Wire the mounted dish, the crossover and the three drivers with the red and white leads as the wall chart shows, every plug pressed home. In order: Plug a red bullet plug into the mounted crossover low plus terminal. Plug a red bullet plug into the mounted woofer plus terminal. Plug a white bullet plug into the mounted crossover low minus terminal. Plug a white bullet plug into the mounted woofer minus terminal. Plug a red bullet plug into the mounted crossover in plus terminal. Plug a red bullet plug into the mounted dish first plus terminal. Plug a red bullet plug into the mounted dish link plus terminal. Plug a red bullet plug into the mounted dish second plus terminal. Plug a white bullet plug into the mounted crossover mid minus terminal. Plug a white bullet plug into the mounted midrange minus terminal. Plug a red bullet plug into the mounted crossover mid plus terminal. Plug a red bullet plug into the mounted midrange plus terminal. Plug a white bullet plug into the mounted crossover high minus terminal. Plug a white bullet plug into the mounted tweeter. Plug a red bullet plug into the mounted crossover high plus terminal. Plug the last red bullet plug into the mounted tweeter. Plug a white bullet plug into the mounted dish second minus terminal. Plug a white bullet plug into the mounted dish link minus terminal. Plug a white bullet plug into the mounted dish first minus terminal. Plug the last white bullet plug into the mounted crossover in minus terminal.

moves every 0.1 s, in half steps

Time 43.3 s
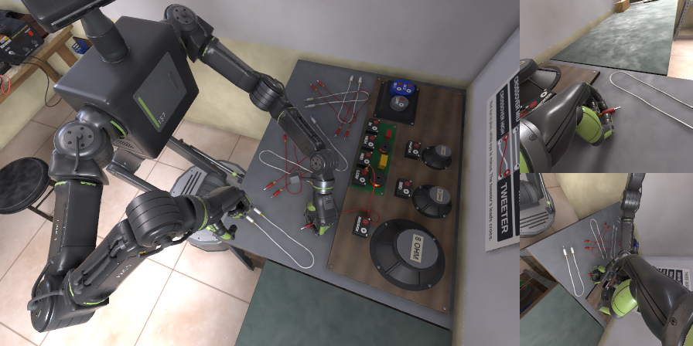C563 R478639287539588473523520595011t517529606i518565607m506544574r490540566l479539560e400628249 L523704303465591479460505591000t519465604i519444607m506456572r490460564l479461558e492657400

L502492505492500493500t499494498m500500497r500500497
L508462501485500483500i501508497m500500497r500500497l501500498
L519420490483502467500t499493497m500500497r500500497l500500498
L528390483484502455500t500495498i501506497m500500497r500500497l500500498
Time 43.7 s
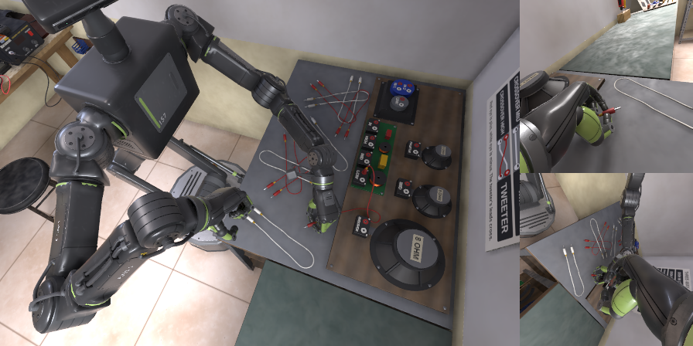C563 R479639287539588473522520595011t517529606i518565607m506544574r490540566l479539560e400628249 L526697302477593472461518591000t518465605i519445608m506456568r491460561l479461555e494658406

L534386479489504446500t500497499i501503498m500500497l500500498
L539398477497504443500m500500497r499499498l500499498
L545412479504506441500
L545428484509506441500m500499499r499499499l500499499
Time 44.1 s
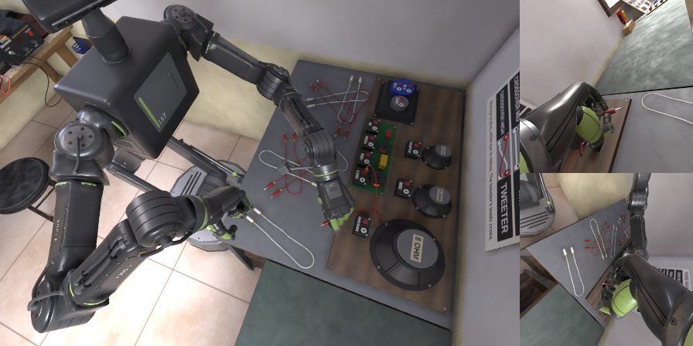C563 R478639287539588473523520595011t517529606i518565607m506544574r490540566l479539560e400628249 L536675298515594470475533591000t518465606i519444608m506456565r490460558l479460553e499650405

L544442492511506440500r500498499l500499499
L542454498513506441500i500504498e513464490
L544470503514506443500
L546482508516506444500i500504499
